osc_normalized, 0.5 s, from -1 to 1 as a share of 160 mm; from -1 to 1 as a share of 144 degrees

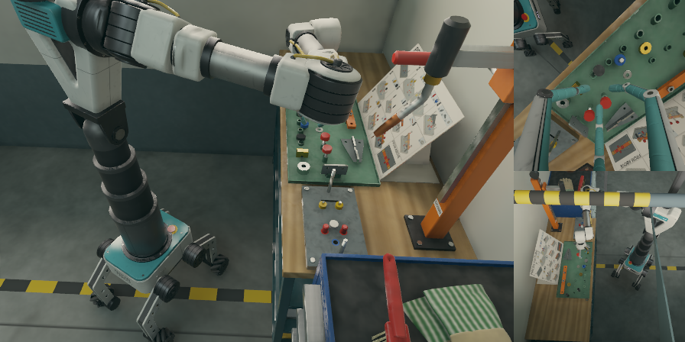R 451 -449 896, 4 -1 -100, 74 -67 4, 44, tips 0 -28 200, 25 14 200, -24 14 200. Base. Camera -412 -741 1583, 60 35 -72, 52 -86 2

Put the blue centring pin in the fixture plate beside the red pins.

[0.343, 0.257, -0.231, 0.001, -0.014, -0.101, 0.50, 0.000, 0.000, 0.000, 0.000, 0.000, 0.000, 0.000, 0.000, 0.000, 0.000, 0.000, 0.000]
